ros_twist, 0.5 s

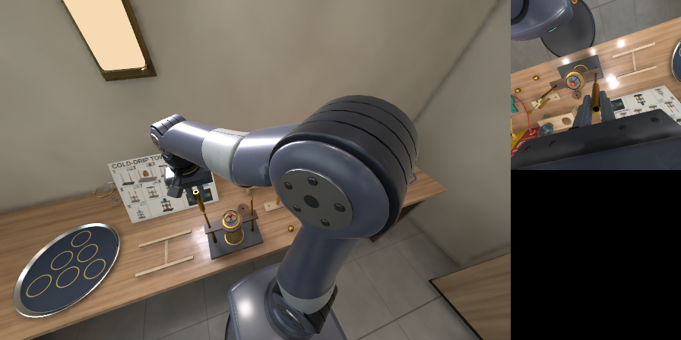R 372 195 359, 1 0 -100, 0 100 0, 16. Base. Camera 17 129 803, 66 -22 -72, -31 -95 0

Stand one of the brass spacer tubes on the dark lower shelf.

twist: {linear: {x: 0.000, y: 0.000, z: -0.020}, angular: {x: 0.00, y: 0.01, z: 0.00}}
gripper: {position: 0.007}
cmd_vel: {linear: {x: 0.000, y: 0.000}, angular: {z: 0.000}}
